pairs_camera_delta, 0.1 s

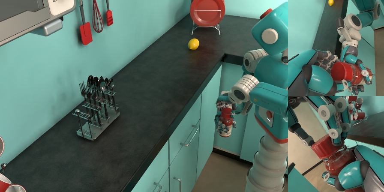R 282 103 986, 27 60 -75, -96 19 -19, 16, tips 11 14 81, 14 43 82, 3 36 82, -8 38 79, -18 51 71. L 278 50 980, 6 82 57, 31 53 -79, 32, tips 8 -9 82, 15 -49 83, 3 -52 83, -8 -47 80, -18 -45 72. Camera 1635, -6 -82 -58

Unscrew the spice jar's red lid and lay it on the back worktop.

R: position x=+0 y=-1 z=+0 rotation rx=+0.2 ry=+0.0 rz=+0.2 grip=-15 thumb thumb_x=+1 thumb_y=+18 thumb_z=-4 index index_x=+0 index_y=-8 index_z=-2 middle middle_x=+0 middle_y=-3 middle_z=-1 ring ring_x=+0 ring_y=-3 ring_z=-1 little little_x=+0 little_y=+0 little_z=+0 | L: position x=-2 y=+0 z=+1 rotation rx=-1.7 ry=-22.2 rz=-15.2 grip=-16 thumb thumb_x=+3 thumb_y=-26 thumb_z=-7 index index_x=-2 index_y=+14 index_z=-3 middle middle_x=+0 middle_y=+12 middle_z=-3 ring ring_x=+1 ring_y=+4 ring_z=-1 little little_x=+0 little_y=+0 little_z=+0
